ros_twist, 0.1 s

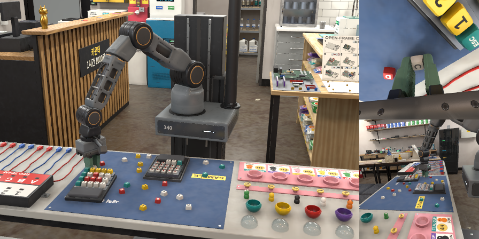R 464 -248 19, 0 0 -100, 88 -47 0, 17. Base. Camera 1700 434 651, -91 -26 -31, -28 96 0

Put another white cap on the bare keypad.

twist: {linear: {x: -0.049, y: 0.118, z: 0.109}, angular: {x: -0.03, y: -0.06, z: 0.26}}
gripper: {position: 0.013}
cmd_vel: {linear: {x: 0.000, y: 0.000}, angular: {z: 0.00}}
